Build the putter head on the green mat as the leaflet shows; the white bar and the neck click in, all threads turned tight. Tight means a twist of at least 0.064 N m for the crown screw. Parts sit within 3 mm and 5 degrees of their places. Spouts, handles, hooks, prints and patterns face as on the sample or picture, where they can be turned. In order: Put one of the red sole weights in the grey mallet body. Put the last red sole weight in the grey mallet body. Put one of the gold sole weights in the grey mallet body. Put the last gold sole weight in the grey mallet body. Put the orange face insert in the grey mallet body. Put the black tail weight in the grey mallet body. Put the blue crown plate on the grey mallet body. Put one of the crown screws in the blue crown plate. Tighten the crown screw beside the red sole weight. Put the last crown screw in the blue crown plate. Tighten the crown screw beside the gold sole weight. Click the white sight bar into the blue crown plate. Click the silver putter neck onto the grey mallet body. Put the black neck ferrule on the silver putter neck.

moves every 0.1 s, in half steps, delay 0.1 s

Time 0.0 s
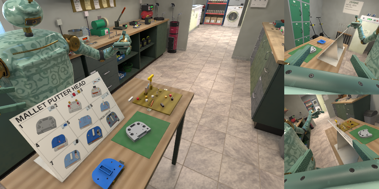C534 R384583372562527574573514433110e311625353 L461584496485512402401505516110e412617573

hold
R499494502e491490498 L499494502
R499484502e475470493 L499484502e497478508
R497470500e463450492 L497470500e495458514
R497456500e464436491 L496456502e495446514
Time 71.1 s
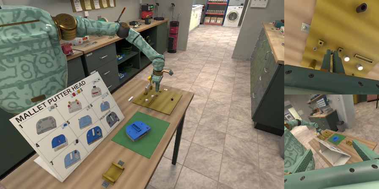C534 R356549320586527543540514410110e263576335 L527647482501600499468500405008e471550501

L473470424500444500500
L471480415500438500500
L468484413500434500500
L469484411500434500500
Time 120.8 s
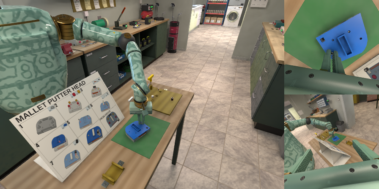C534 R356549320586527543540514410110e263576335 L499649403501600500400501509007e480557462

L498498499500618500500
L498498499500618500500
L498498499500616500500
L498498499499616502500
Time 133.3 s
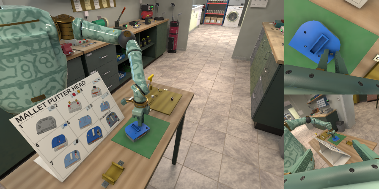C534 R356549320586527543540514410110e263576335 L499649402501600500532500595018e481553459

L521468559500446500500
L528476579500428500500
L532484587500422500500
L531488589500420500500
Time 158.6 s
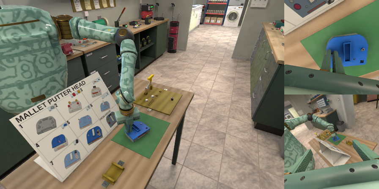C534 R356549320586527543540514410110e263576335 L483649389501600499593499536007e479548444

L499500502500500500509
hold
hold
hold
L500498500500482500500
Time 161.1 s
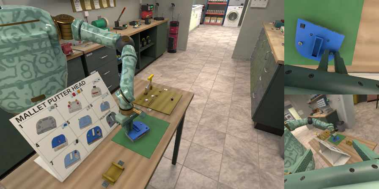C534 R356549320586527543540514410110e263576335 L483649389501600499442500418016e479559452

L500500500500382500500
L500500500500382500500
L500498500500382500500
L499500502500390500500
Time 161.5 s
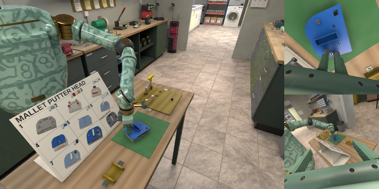C534 R356549320586527543540514410110e263576335 L483649389501600499535499406016e477563454

L499500502500408500500e498508506
L500500500498436499491
L500498500500470500500
hold
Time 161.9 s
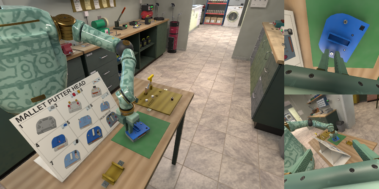C534 R356549320586527543540514410110e263576335 L483649389501600499579498439007e477565455

L499500502500500500500
L499500502500518500500
L499500502500546500500
L500500500500578500500
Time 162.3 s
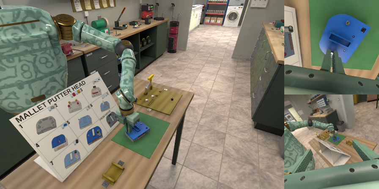C534 R356549320586527543540514410110e263576335 L483649389501600499579499438007e477565455

L500500500500602500500
L500500500500612500500
L500500500500616500500
L500500500501618498500
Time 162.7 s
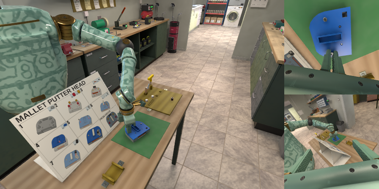C534 R356549320586527543540514410110e263576335 L483649389501600499523499403007e478562453

L500500500501620498500
L500500500500618500500
L500500500500618500500e504480488
L500500500500618500500
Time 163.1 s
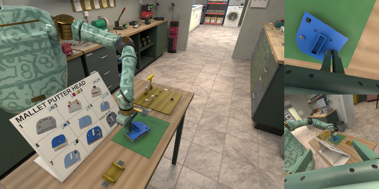C534 R356549320586527543540514410110e263576335 L483649389501600499441500419007e479559452

L500500500500618500500
L500500500500618500500
L500500500500618500500
L500500500500618500500
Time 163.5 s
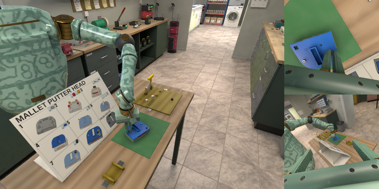C534 R356549320586527543540514410110e263576335 L483649389501600499400501492007e479555450

L500500500501618498500
L500500500501618498500
L500500500502618501500
L500500500502616501500
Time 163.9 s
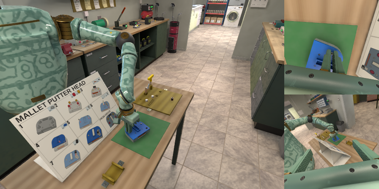C534 R356549320586527543540514410110e263576335 L483649389502600499429502571007e479553448

L500500500500618500500
L500500500500618500500
L500500500500618500500
L500500500500618500500
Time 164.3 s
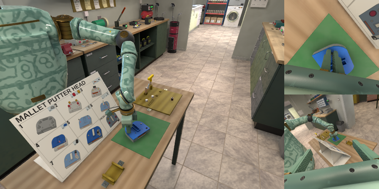C534 R356549320586527543540514410110e263576335 L483649389501600499507501600007e479551446

L500500500501618498500
L499500502501608498500
L499500502500592500500
L499500502500564500500
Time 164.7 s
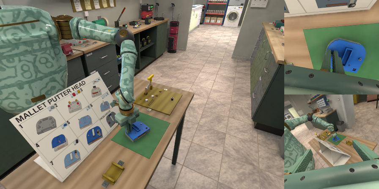C534 R356549320586527543540514410110e263576335 L483649389501600499579499562007e479549444

L499500502500530500500
hold
hold
L500500500500500500509
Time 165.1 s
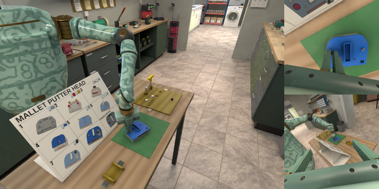C534 R356549320586527543540514410110e263576335 L483649389501600499593499536007e479548444

hold
L500500500500494500500
L499498502502468501500
L499498502502438501500e499498494
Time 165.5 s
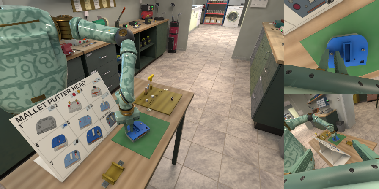C534 R356549320586527543540514410110e263576335 L483649389501600499593499537016e479548444

L500498500500408500500
L500498500501390498500
L499500502500384500500
L500500500498380499500
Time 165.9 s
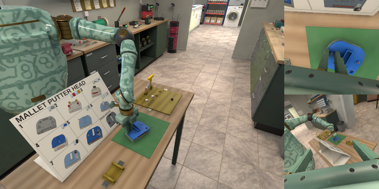C534 R356549320586527543540514410110e263576335 L483649389501600500555500583016e479548444

L502500501498380499500
L500498500498382499500
L500498500500382500500
L499500502500380500500
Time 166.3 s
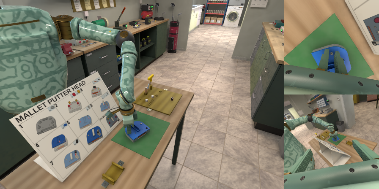C534 R356549320586527543540514410110e263576335 L483649389501600499472501596016e479551446

L500500500498380499500
L500500500498380499500
L500498500498382499500
L499500502500382500500
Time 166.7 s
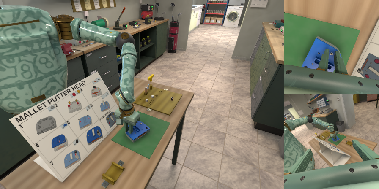C534 R356549320586527543540514410110e263576335 L483649389501600500409501540016e479554448

L500500500500382500500
L500500500498382499500
L500500500498382499500e498508509
L499500502500380500500
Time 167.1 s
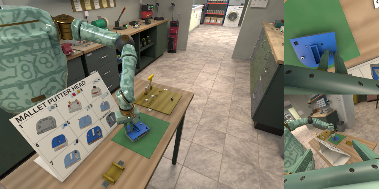C534 R356549320586527543540514410110e263576335 L483649389501600500410501457016e479557450

L499498502500380500500
L499500502500380500500
L500500500498382499500
L500500500498382499500
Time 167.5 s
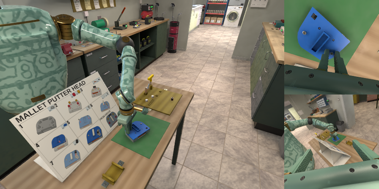C534 R356549320586527543540514410110e263576336 L483649389501600500475500403016e478560452

L499498502500382500500
L500498500500384500500
L500500500500398500500
L499500502500418500491
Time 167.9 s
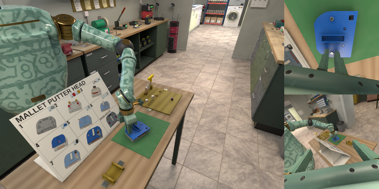C534 R356549320586527543540514410110e263576335 L483649389501600499557499418016e477564454

L500500500500452500500
hold
L500500500
L500500500498506499500
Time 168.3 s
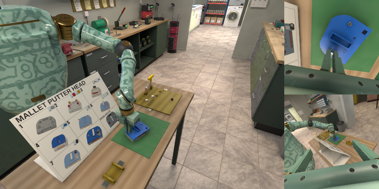C534 R356549320586527543540514410110e263576335 L483649389501600500584499446007e477565455

L500500500500532500500e504488495
L500500500500564500500
L500500500500592500500
L500500500500608500500
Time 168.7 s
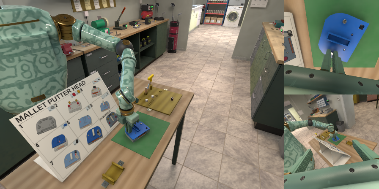C534 R356549320586527543540514410110e263576335 L483649389501600499563499422007e478563454

L500500500500616500500
L500500500500620500500
L500500500500620500500
L500500500500618500500
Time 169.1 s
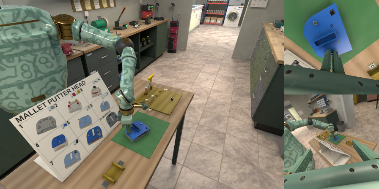C534 R356549320586527543540514410110e263576335 L483649389501600499494499400007e478561453

L500500500500618500500
L500500500500620500500
L500500500500620500500
L500500500500620500500e502480487
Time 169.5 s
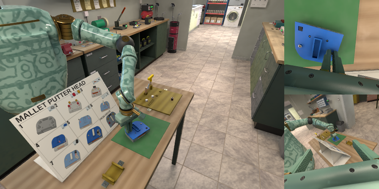C534 R356549320586527543540514410110e263576335 L483649389501600499420500440007e479558451

L500500500500618500500
L500500500500618500500
L500500500500620500500
L500500500500620500500
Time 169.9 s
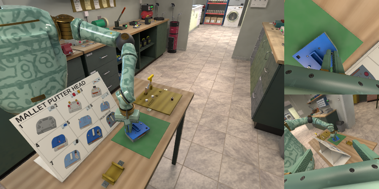C534 R356549320586527543540514410110e263576336 L483649389501600499406501533007e479554448

L500500500500618500500
L500500500500620500500
L500500500500620500500
L500500500500618500500
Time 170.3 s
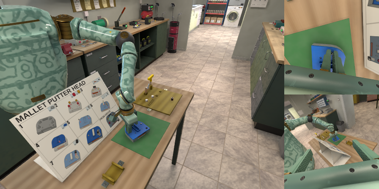C534 R356549320586527543540514410110e263576336 L483649389501600499454501589007e479552447

L500500500500618500500
L500500500502620501500
L500500500503620500500
L500500500500616500500
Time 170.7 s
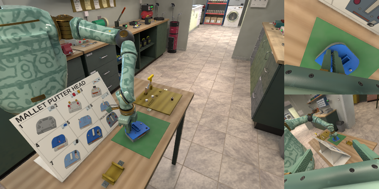C534 R356549320586527543540514410110e263576336 L483649389501600499538500592007e479550445

L500500500500602500500
L500500500500582500500
L500500500500548500500
hold
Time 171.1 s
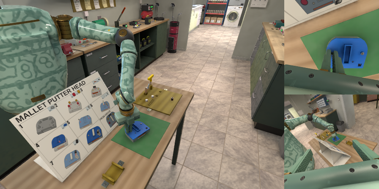C534 R356549320586527543540514410110e263576336 L483649389501600500591499543007e479548444

L500500500500502500500
hold
hold
L500500500500500500509
hold
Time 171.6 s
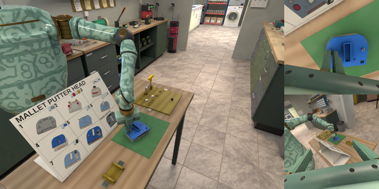C534 R356549320586527543540514410110e263576336 L483649389501600500593499535007e479548444

hold
hold
L499500502500494500500
L499500502500468500500
L499498502498438499500
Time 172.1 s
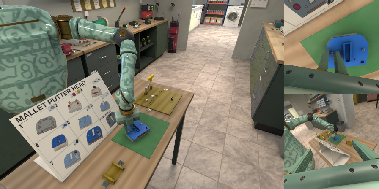C534 R356549320586527543540514410110e263576336 L483649389501600500593499537016e479548443

L500498500498410499500e501500506
L500500500500392500500
L500500500500384500500
L499500502500382500500
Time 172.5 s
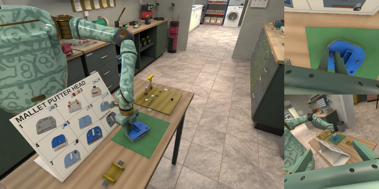C534 R356549320586527543540514410110e263576336 L483649389501600499556500583016e479549444

L499498502498382499500
L502498501498382499500
L500500500500382500500
L500500500500382500500
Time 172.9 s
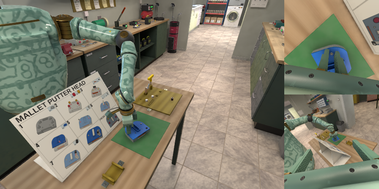C534 R356549320586527543540514410110e263576336 L483649389501600499474501596016e479551446

L499500502498382499500
L500498500498384499500
L499500502500382500500
L500500500500382500500e500508507
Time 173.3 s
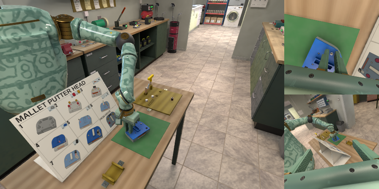C534 R356549320586527543540514410110e263576336 L483649389501600500410501543016e479554448

L500500500498382499500
L500498500498382499500
L499498502498382499500
L499500502500382500500
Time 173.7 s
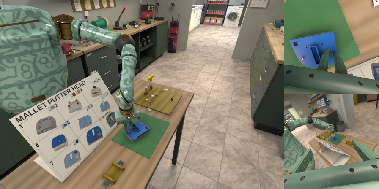C534 R356549320586527543540514410110e263576335 L483649389501600499408501460016e479557450

L500500500500382500500
L500500500500382500500
L500498500498382499500
L500498500498382499500e498510506
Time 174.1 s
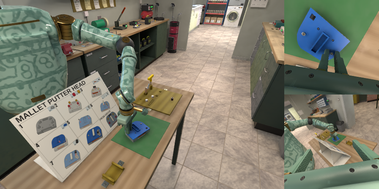C534 R356549320586527543540514410110e263576335 L483649389501600499482500402016e478561453

L499500502500382500500
L500500500500384500500
L499500502500400500500
L500500500500420500484
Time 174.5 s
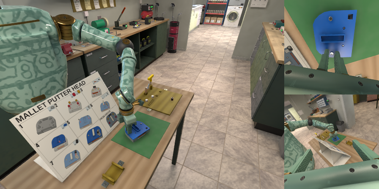C534 R356549320586527543540514410110e263576335 L483649389501600499554499416016e478563454

L500500500500452500500
hold
hold
hold
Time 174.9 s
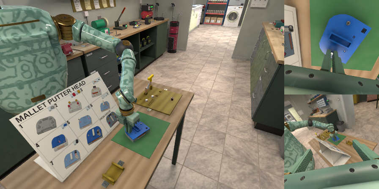C534 R356549320586527543540514410110e263576335 L483649389501600500581499442006e477565454

hold
L499500502500504500500
L499504502500530500500
L499508502500562500500
L499512502500590500500
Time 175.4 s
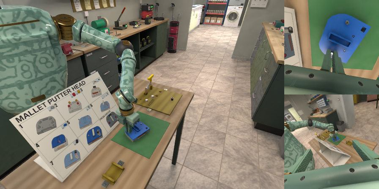C534 R356549320586527543540514410110e263576335 L483649389501600499576499435006e477564454

L499516502500608500500
L499520502500616500500
L500522500500618500500
L499524502502618501500e501490483
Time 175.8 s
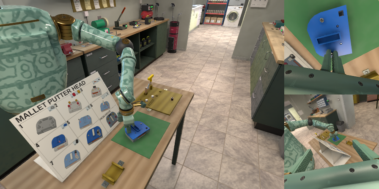C534 R356549320587527543540514410110e263576336 L483649389501600499504499400006e478561453

L499524502502618501500
L499524502502618501500
L499524502500620500500
L500524500500620500500
